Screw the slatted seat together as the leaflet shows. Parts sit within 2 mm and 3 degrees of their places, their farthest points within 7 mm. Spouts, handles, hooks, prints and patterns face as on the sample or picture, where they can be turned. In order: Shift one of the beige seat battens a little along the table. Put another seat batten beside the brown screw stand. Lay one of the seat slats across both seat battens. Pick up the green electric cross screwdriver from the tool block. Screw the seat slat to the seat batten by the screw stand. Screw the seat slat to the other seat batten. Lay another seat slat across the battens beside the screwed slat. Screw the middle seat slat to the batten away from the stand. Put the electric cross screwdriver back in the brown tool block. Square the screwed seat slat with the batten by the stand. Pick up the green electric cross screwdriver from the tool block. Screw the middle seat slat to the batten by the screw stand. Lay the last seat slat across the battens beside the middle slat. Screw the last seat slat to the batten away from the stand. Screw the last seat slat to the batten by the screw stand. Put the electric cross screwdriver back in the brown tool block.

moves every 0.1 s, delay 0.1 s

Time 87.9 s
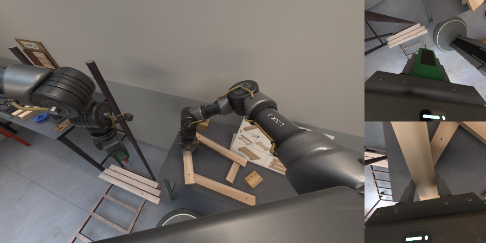C547 R512674342500600501599500515050e563567342 L439613309500600500558500419042e384519298

R550499499500472500500e546494498
R552499502500473500500e550497495
R552499502500473500500
R551500502500473500500e546496491
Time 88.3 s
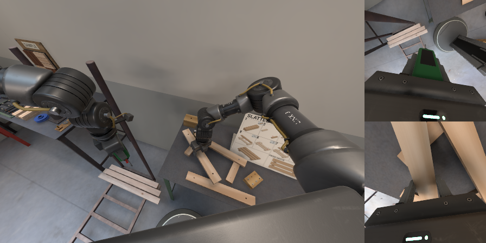C548 R529674342500600500588500548050e577566341 L439613309500600500558500419042e384520298

R547501503500474500500e545501488
R538508502500479500500
R527515501500486500500e523513490
R514518500500493499500e511517493
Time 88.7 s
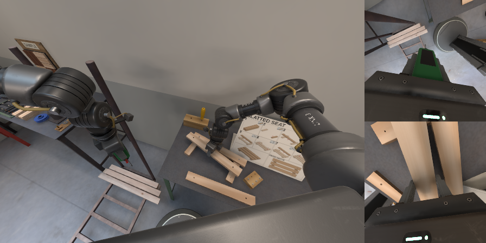C547 R548676343499600500565500576050e595567336 L439613309500600500558500419042e384520298

R506516500e505517495
R500509500
hold
hold
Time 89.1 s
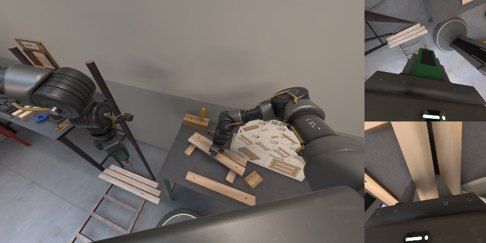C548 R551681343500600500562500579050e597572335 L439613309500600500558500419042e384519298

hold
R500499499500499501500
R500499500
R500501500500499500500
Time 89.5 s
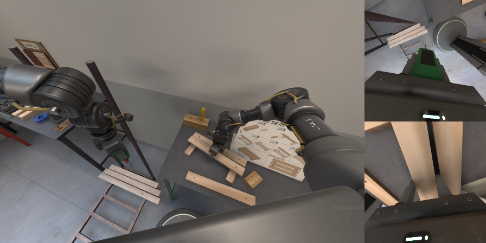C548 R551681343500600500561500579050e597572335 L439613309500600500558500419042e384519298

R499505500500497500500
R499509499500496500500
R500510500
R500509500
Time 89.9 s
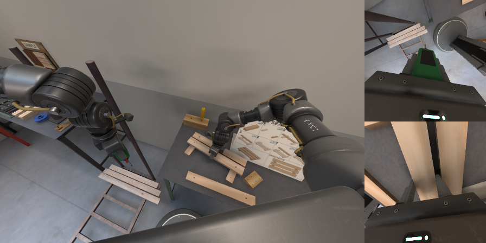C548 R551684343500600500558500582050e596574335 L439613309500600500558500419042e384519298

R500507500
R500504499
hold
hold
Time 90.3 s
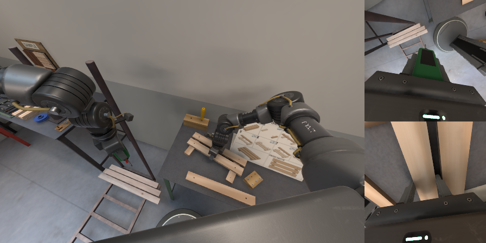C548 R550686343500600500558500582050e595575334 L439613309500600500558500419042e384519298

hold
R500500500500500500510
R500500500500500500507
hold
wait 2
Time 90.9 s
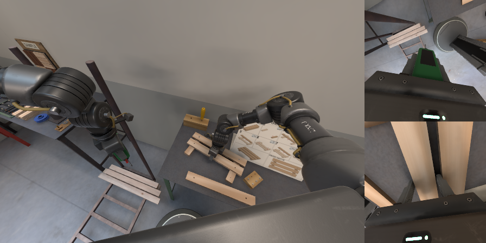C548 R550686343500600500558500582057e595575334 L439613309500600500558500419042e384519298

hold
R500493499
R500484499
R500472500
R501465500
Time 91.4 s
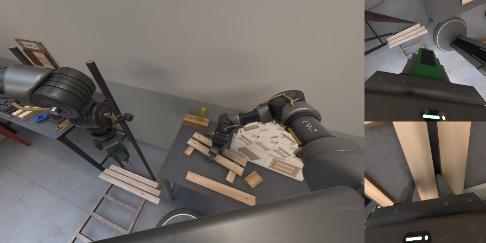C548 R550683343500600500558500582057e597572335 L439613309500600500558500419042e384519298

R500462500
R500465500
R500474500
R500483500
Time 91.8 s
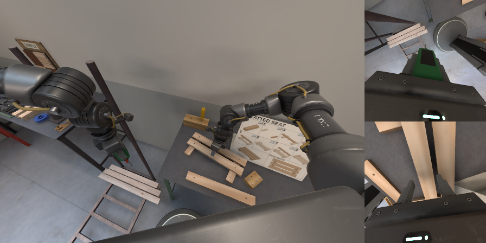C547 R550668343500600500558500582057e600563335 L439613309500600500558500419042e384520298

R501491499
R500496500
hold
hold
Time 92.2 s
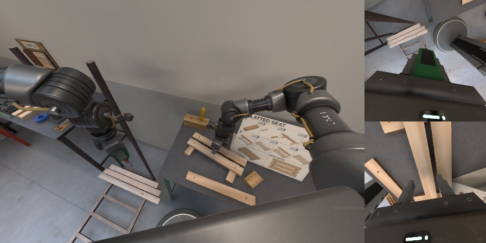C548 R551665343500600500558500582057e600561335 L439613309500600500558500419042e384519298

hold
hold
R500501500
hold
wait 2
